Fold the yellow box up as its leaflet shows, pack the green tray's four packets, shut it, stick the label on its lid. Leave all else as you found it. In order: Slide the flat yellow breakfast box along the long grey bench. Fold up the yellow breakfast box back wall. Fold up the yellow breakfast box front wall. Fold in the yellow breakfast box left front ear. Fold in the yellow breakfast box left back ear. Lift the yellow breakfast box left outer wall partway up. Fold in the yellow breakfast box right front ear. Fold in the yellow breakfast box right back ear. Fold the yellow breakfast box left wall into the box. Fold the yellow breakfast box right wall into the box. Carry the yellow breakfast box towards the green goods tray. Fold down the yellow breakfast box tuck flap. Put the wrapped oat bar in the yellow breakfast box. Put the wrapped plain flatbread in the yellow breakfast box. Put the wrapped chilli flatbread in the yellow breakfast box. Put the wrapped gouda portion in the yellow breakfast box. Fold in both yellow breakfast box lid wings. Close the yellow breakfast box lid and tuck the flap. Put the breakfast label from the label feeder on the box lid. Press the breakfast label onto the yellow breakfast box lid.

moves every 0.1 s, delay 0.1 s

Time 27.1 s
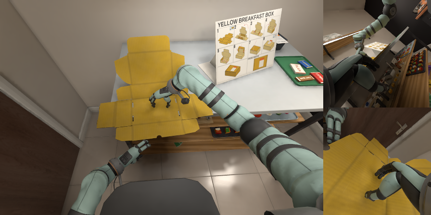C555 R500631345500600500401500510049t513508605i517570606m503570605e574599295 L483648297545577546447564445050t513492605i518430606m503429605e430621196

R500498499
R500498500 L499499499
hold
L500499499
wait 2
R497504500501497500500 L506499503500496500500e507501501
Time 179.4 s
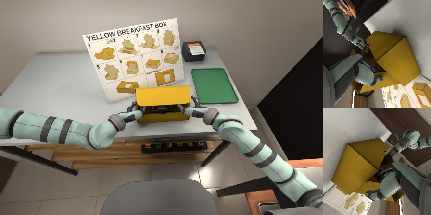C555 R526613340481512598402500481048t513506604i517567605m503566605e604612248 L477613336503512599400500503000t512466603i516456605m504455604e391566285

Rt500500501
hold
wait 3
Lt504484494i500515493m499501500
R500498498
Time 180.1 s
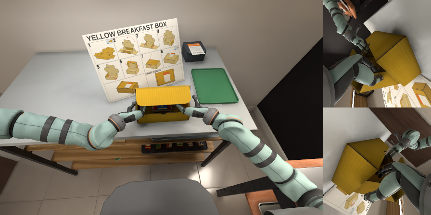C555 R526613340481512598402500481058t513504605i517574606m503574605e604612248 L477613336503512599400500503000t512466603i516456605m504455604e391566285

R502497489
R504496479 Li499514494
R504496475e501502475
R506496476 Li499515493
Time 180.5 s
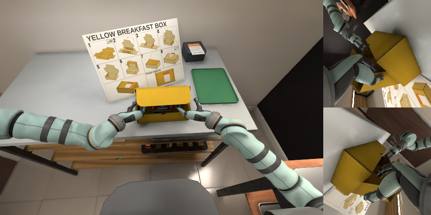C555 R527612333481512598402500481058t513504605i517574606m503574605e605613240 L477613336503512599400500503000t512466603i514456605m503455604e391566285

R513496484500499500500 Li502518491
R522495493500498501500
R533491497498498505500 Li499514493
R538484499495498509500
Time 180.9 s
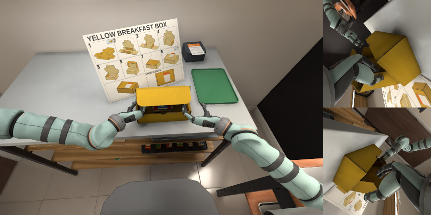C555 R534611329479512597402498479058t513504605i517574606m503574605e613607238 L477613336503512599400500503000t513467604i518457605m503455604e391566286

R526477502489497513500
R510472506482496516500 Lt503484493i500516492m500501500
R500469508476495514500
R497469508472495510500
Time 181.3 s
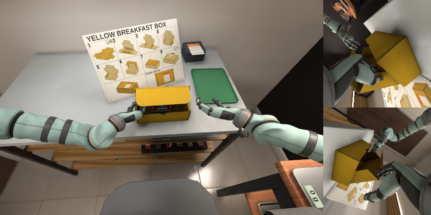C555 R543601330471528591406474478058t513504605i517574606m503574605e631574250 L477613336503512599400500503000t512466603i517456605m503455604e390566285

R497476506475498505500 Li498513493
R497484503481501501500 Li497512494
R497487502484501499500
R496488502485501499500
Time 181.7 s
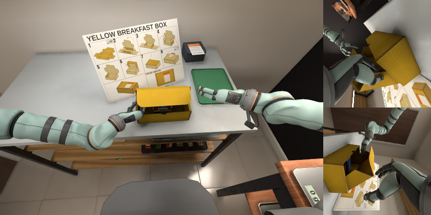C555 R542593332467555577408462488058t513504605i517574606m503574605e632553259 L477613336503512599400500503000t513466603i517456605m503455605e391566285

R495488502485502498500 Lt503485494i501517492m501502499
R493488502483505497500e494480513 Le500500500
R490486503481509495500
R487486504479513494500 Li499514493
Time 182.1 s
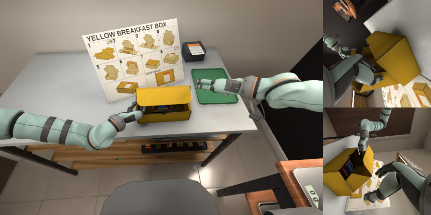C555 R539589334476576560406465506058t513504605i517574606m503574605e629543266 L477613336503512599400500503000t512467604i518457605m503455605e391566285

R483487504478517494500
R474489504478524494500 Lt503484493i498512494
R465491504479531495500
R459494505480532497500
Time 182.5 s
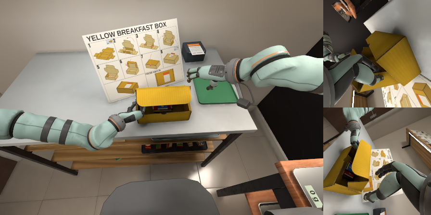C555 R531585335496592539411479540058t513504605i517574606m503575605e623546278 L477613336503512599400500503000t512466603i518456605m504455605e390566285

R456496504480529499500 Lt503485494i499515493m500502499
R456497503479526502500
R457499503479524504500
R459503502481521505500 Li498513494
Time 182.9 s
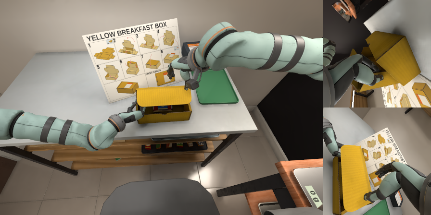C555 R513585336506600507436498577058t513504605i517574606m503575605e602545301 L477613336503512599400500503000t512466603i519456605m503455605e391566285

R462507501485517504500
R470512499491511503500
R476517496496506502500
R480519495500504500500
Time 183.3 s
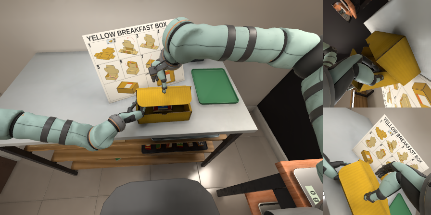C555 R498589336501599486455513588058t513504605i517574606m503575605e584544310 L477613336503512599400500503000t513466603i519456605m503455605e391566285

R484517495502503499500
R491509496501502500500
hold
Ri501500500
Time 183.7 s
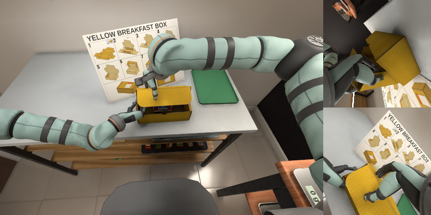C555 R491595334501599487458512590058t513504605i517574605m503575605e576547313 L477613336503512599400500503000t513466603i519456605m503455605e391566285

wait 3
R501499499
hold
R501499499 Lt504485494m500503498
hold
hold
R501499499 Lt502490496i498509496m500502499
L501499500t500498499i499502499m500501500
Lt500501500i500499500m500499500
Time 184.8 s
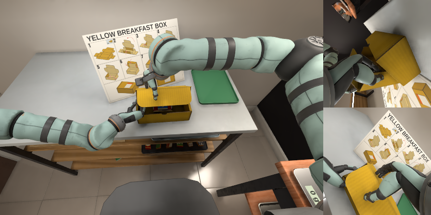C555 R492595334500599487458512590059t513504605i518575605m503575605e576547313 L477613336503512599400500503000t513467604i519456605m503455604e391566285

Lt500501500i500498500m500498500
Lt500502500i501498500m500497500
L501498498t500502500i501498500m500497500
L501497490t500507500i500491500m500493500
Ri499499500 L500496481500499500500t500511501i499488500m500490501e497502497
L500496477t500509501e497502496
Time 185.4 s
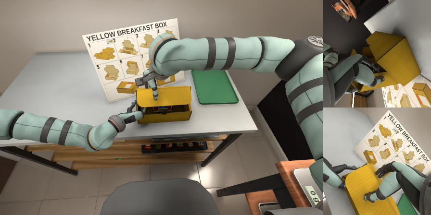C555 R492595334500599487458512590058t513504605i518575605m503575605e576547312 L477613334503513599400500503007t513471604i520452605m503450604e390567284

L498496477501500500500i499494500e495503494
L490496481504502498500i499498500m500498500e488501487
L480497487505505495500e481496481
L471495494497508492500e475478477
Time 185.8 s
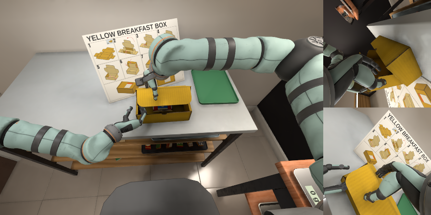C555 R492595334500599487458512590059t513504605i517575605m503575605e576547313 L474612325505509599400502505025t513479605i518442605m503442605e385567279

L467493501486508492500
L474491512475503495500
Ri501498500 L485492522467498499500
L492492526465497500500e505458507
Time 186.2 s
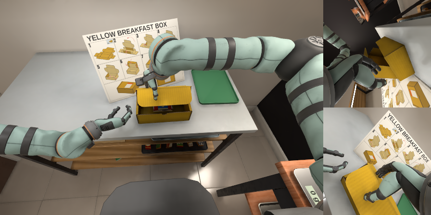C555 R492595334501599487458512590059t513504605i517575605m503575605e577547313 L462610328513534593401514509025t513480605i518442605m503442605e378550272

L494491527465497498500e510461511
L493491529465497497500
L494493531466497496500
L498494535467498496500
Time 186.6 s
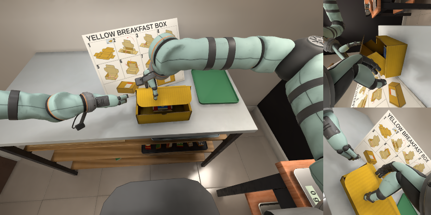C555 R492595334500599487458512590058t513504605i518574605m503575605e576547313 L458609338512572568402518498025t513480605i518442605m503442605e380538275

L504496540469498496500
L515499544476498496500
Ri500500499 L525502544484499498500
L534505539492499499500
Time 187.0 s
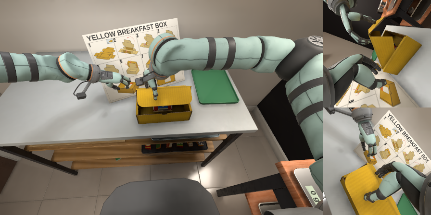C555 R492595334501599487458512590058t513504605i518574605m503575605e576547313 L461608354516594531403521486025t513480605i518442605m503442605e393537288

Ri500501500 L541508531498499500500
L547513515
L548515501501499501500
L540513494
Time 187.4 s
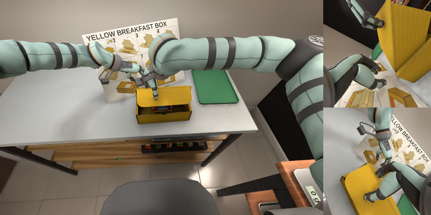C555 R492595334501599487458512590059t513504605i518575605m503575605e576547312 L480613367517596523404521483025t513480605i518442605m503442605e415544302

L529510493
Ri499499501 L514505495
L504501497
Ri499498501
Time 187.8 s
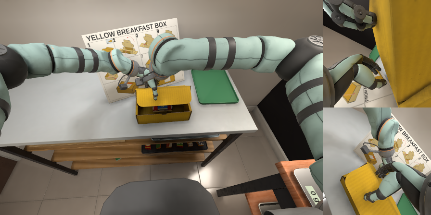C555 R492595334500599487458512590059t513504605i518576605m503575605e576547312 L490617366516596524404520483025t513480605i518442605m503442605e420545303

Rt500504500i500496500m500498500
R501500498501500500500t500506500i500495500 L500500499
R503504497506499500500t500506500m500498500 L501504498500499500500
R505509496512499500500t500506500i500495500m500498500 L502508496
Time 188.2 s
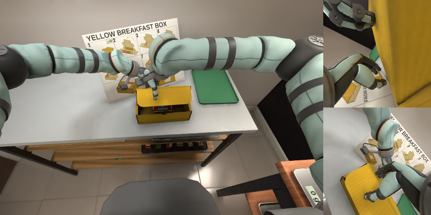C555 R492595334500599489458510590055t513506605i517574606m503573605e577548312 L490618366516596524404520483025t513480605i518442605m503442605e420546304

R504509496512500500500t500505500i500495500m500497500 L502506495500499501500
R501507498509500501500t499505500i500495500m500497500 L502503496
R500507500508500501500t499505500i500495500m500496500
R500507502508500501500t499504500 L500500498
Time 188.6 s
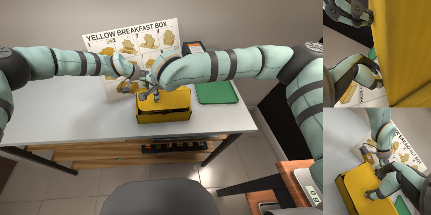C555 R493599334500600503457497590049t514509605i517570606m503570605e578551312 L491620365515596524404520482025t512480605i518442605m503442605e420547304

R500509503507500500500t499503500i500499500m500499500
R500510503505500500500t499502500 Lt501501500
R500510503505500500500t498501500i500501500m500501500 Lt502501500
R500509503504500500500
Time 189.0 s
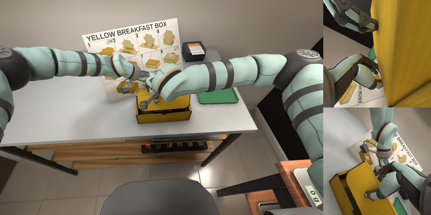C555 R493602335499599513458488590048t514508605i517569606m503568605e578555312 L491621365515596524404519482025t511479605i518442605m503442605e420547304

R500506501
Rt498502500
R500500500501500500500 Lt503501500
Ri501500500
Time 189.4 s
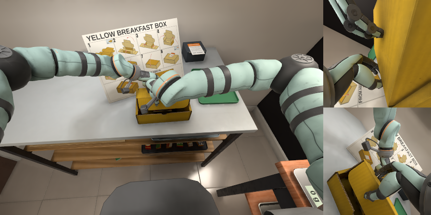C555 R493605336499599516458485589051t514506605i517570605m503569605e577557312 L491621365515596524404519482025t512479604i518442605m503442605e420547304

R500501500501499501500 Lt503502500
R501505499505499501500
R501509496510500501500
R500509495511500501500
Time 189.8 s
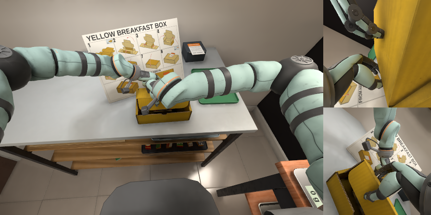C555 R493606336498598521457480588052t514505605i518570605m503569605e578560311 L491621365515596524404519482025t512480604i518442605m503442605e420547304

R500509495511500501500
R500508494511500501500t499503500
R500507494508499502500 Lt503502500
R501502494497499505500
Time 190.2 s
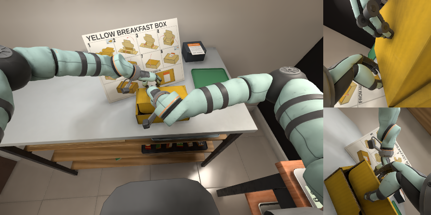C555 R493610334497594535458467584052t513505605i518571605m503569605e577566310 L491621365515596524404519482025t512480604i518442605m503442605e420547304

R502497495485499506500i500499500
R501498496481499502500
R500502496483499496500 Lt502500501
R499505496485500493500
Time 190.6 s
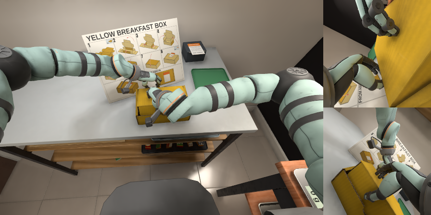C555 R493611331492598517458481589053t513506605i518572605m503572605e580562310 L491621365515596524404519482027t514482604i518442605m503442605e420547304

R499507496487500494500 L500498499t500499501
R499508497489500495500 Lt499499500
R500507498491500496500t500498500i500503500m500503500 Lt498499500
R500507498495500497500
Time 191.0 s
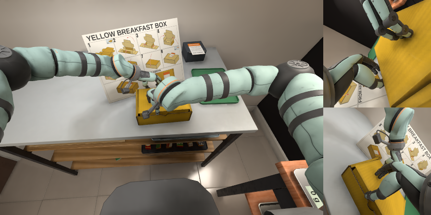C555 R493614330501600499457501590051t513507605i518571605m503571605e577560311 L491621365515596524404519482026t514481605i518442605m503442605e420547304

R500506499498500499500t500497500i500504500m500504500
hold
R500501500i500503500m501504500
hold
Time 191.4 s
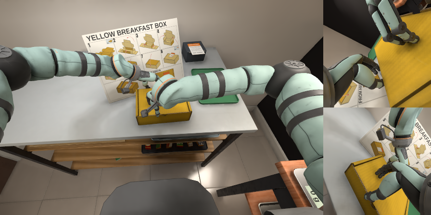C555 R493616330502600496457505590056t513505605i518574605m503573605e577561311 L491621365515596524404519482026t513480605i518442605m503442605e420547304

hold
R500494499t500505500i500495500m500494501e500494501 L499488501501499499500t499504499i500496500m500496500
R500488499t500510500i500489500m500489501e500490501 L498477502
R500480499t500510500e500487501 L498470501500499499500
R500476499t500505500i500498500m500499500e501484502 L499469498t500501500
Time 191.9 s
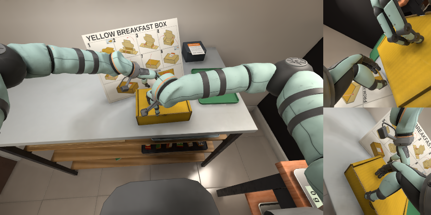C555 R493614330502600495457505590049t513508605i518570606m504570606e577559311 L491616365515596525404520481031t513483604i518439605m503439605e419544303

R500483498t500499500i500498500m500498500 L500474492498501501500
R500493499t500500499i500498500 L500480485494503502500
Rt500508499i500492499m500494499 L500482473488507504500
Rt500502500i500499500m500499500 L500483461483510506500
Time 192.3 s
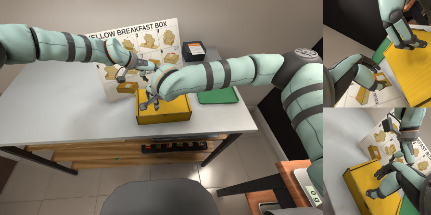C555 R493608330502600495457505590040t513512605i518565606m504565606e577554312 L490605362515597521404519481033t513484604i518438605m503438605e418534302

Rt500501500 L500488454481511507500
L500494453481511508500
L500497462484509507500
L500498474489506505500
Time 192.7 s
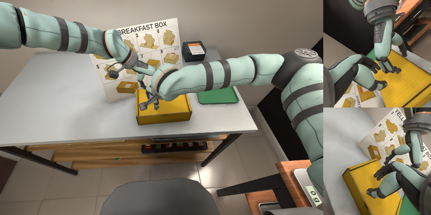C555 R493608330502600495457505590035t513515604i518563606m504564606e577554312 L490601343506600494400506493033t513484604i518438605m503438605e420524300

L500499487494503503500
hold
hold
B500499501
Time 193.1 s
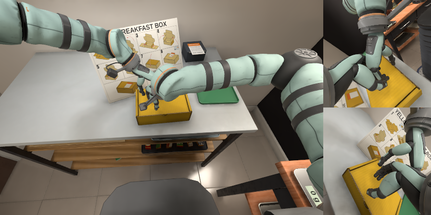C555 R493608330502600496457505590036t513515604i518564606m504564606e577554312 L490601337501599483400500498033t513484604i518438605m503438605e422522300

B503492509
R501498499 L501499498 B509480523
B516467539
B521457551
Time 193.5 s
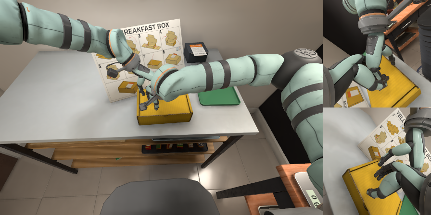C555 R494607330503600496457505590036t513515604i518564606m504564606e580554316 L491600337501599483400501498033t513484604i518438605m503438605e426523302

B524451558
B524450559
B522453555
B519461546
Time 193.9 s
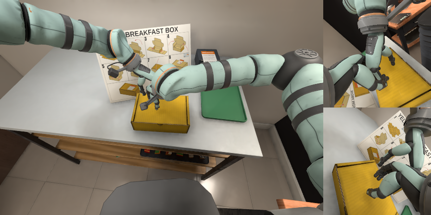C555 R493608330502600496457505590036t513515604i518564606m504564606e576554312 L490601337500598483400500498033t513484604i518438605m503438605e422523300

B513473533
B506487517
hold
hold
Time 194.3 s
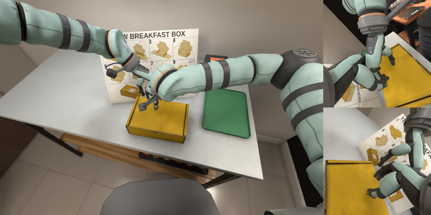C555 R492608329502600496457505590036t513515604i518564606m504564606e574554311 L489601336500598482400500498033t513484604i518437605m503438605e420522298

hold
hold
hold
hold
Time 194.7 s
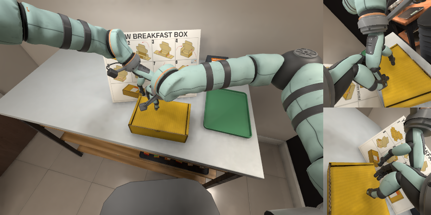C555 R493608330502600496457505590036t513515604i518564606m504564606e578554313 L490601337501599483400501498033t513484604i518437605m503438605e423522301

Li499500500
hold
hold
R505489502498495499500 L499498499
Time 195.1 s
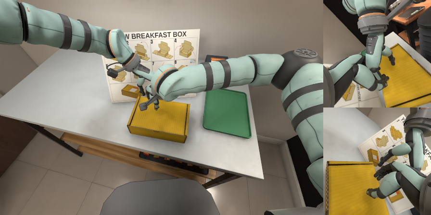C555 R493608330502600496457505590036t513515604i518564606m504564606e577554312 L490601336501599483400500498033t513484604i517437605m503438605e422522300

R512480507496488498500 L500499500500500500500i501500500
R521474514494481496500 L499500499
R529469521492476495500 L497503497
R500499499500500500500 L500498499500500500500i501505500
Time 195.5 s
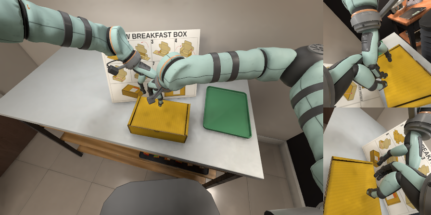C555 R497603331509599491442512581036t513515604i518564606m504564606e581550311 L491598338501598482400500497036t513484604i517433605m503438605e424522300

R498499497499501502500m499499499 L499500498i502507500
Li502508500
Li501506500
hold
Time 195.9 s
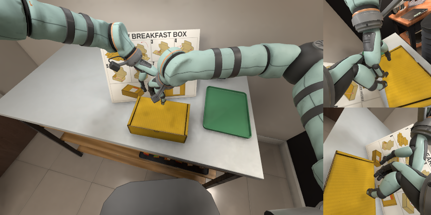C555 R498602331513599493438514577035t513515604i518564606m503563605e581549311 L491598338500598480400500496033t513484604i518438605m503438605e425521300

hold
R499498497 L499499499501500500500
R494498492 Li500501500
R492499484499501501500 L499499498i500500499
